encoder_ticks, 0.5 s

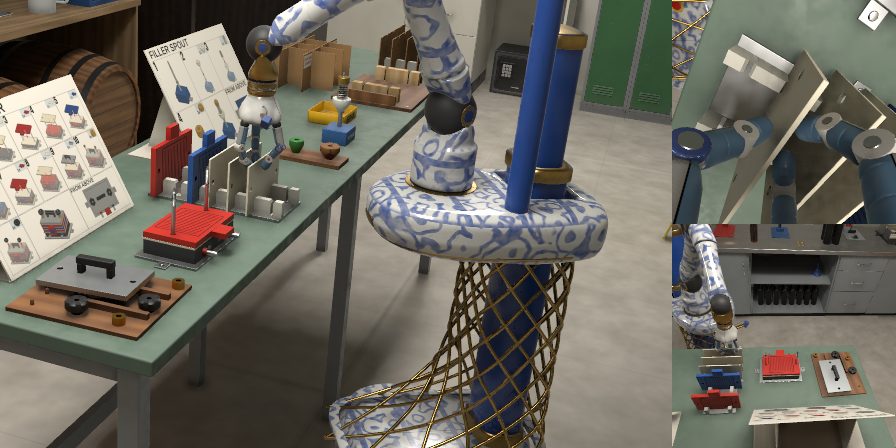R joints -30 22 -36 111 16 51 17, 475 1 966, 0 -1 -100, 86 -51 1, 20, tips 0 -18 146, 15 9 147, -16 9 146. Torso joints 529. Base. Camera 775 1931 1635, -23 -90 -38, -97 21 8
1704,2299,1638,3314,2230,2634,2240,20,0,-18,146,15,9,147,-16,9,146,529,0,0,2048

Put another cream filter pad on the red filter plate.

1704,2298,1638,3314,2229,2634,2240,5,0,-10,146,6,4,146,-11,6,146,529,0,0,2048
